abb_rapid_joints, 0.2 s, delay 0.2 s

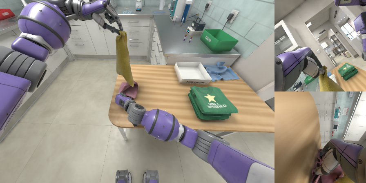R joints 52 17 -67 101 -17 -47 -12, 507 78 815, 82 -15 -56, 21 98 5, 27, tips 14 17 125, 15 76 126, 7 43 72, -10 40 65. L joints 103 26 -43 48 132 -88 -69, 594 75 1171, -6 -69 -72, 7 72 -70, 0, tips 18 -41 123, 16 -57 125, 6 -45 63, -11 -43 56. Torso joints 433. Base. Head 0 52. Camera 161 0 1309, 62 0 -78, 0 -100 0
T_ROB_R: MoveAbsJ [51.9,17.2,-66.7,101.4,-16.8,-46.5,-11.7], vmax, fine, tool0;
T_ROB_R: g_MoveTo 27.5;
T_ROB_R: Set_thumb [14.4,17.3,124.6];
T_ROB_R: Set_index [14.6,76.5,125.6];
T_ROB_R: Set_middle [6.6,43.2,72.0];
T_ROB_R: Set_ring [-9.9,40.3,64.5];
T_ROB_L: MoveAbsJ [103.2,25.8,-43.2,48.0,131.7,-88.3,-69.1], vmax, fine, tool0;
T_ROB_L: g_MoveTo 0.0;
T_ROB_L: Set_thumb [17.5,-41.0,123.1];
T_ROB_L: Set_index [16.0,-57.3,125.1];
T_ROB_L: Set_middle [6.4,-45.3,62.6];
T_ROB_L: Set_ring [-10.7,-42.8,55.5];
Set_torso [433.2];
Set_base [0.0,0.0,0.0];
Set_head [-0.1,51.7];

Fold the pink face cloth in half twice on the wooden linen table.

T_ROB_R: MoveAbsJ [51.8,17.4,-66.7,101.4,-16.8,-46.4,-11.6], vmax, fine, tool0;
T_ROB_R: g_MoveTo 27.7;
T_ROB_R: Set_thumb [15.6,15.5,124.6];
T_ROB_R: Set_index [15.4,78.3,125.6];
T_ROB_R: Set_middle [6.6,43.2,73.2];
T_ROB_R: Set_ring [-9.9,40.5,65.6];
T_ROB_L: Set_thumb [17.3,-55.7,117.3];
T_ROB_L: Set_index [18.8,-39.0,117.6];
T_ROB_L: Set_middle [6.4,-44.6,62.7];
T_ROB_L: Set_ring [-10.8,-42.9,55.5];
Set_base [0.0,-0.1,0.0];
